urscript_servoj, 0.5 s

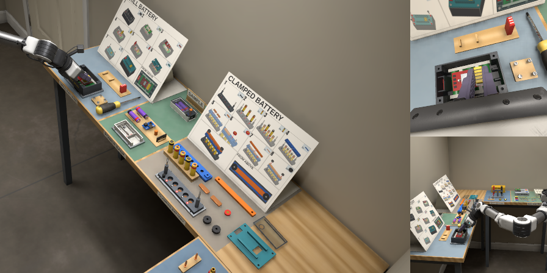R joints -57 90 90 117 -53 -67 118, 827 -22 59, 67 -6 -74, -9 -100 0, 15. Torso joints 562. Base. Camera 75 -1185 1111, 59 42 -69, 69 -70 17
servoj([-0.9993, 1.5748, 1.5691, 2.0405, -0.9330, -1.1698, 2.0547])
rq_move(220)
set_torso([0.562])
set_base([0.000, 0.000, 0.0000])

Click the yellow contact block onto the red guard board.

servoj([-0.9992, 1.5753, 1.5651, 2.0383, -0.9400, -1.1702, 2.0579])
rq_move(255)
set_base([0.000, 0.000, 0.0001])
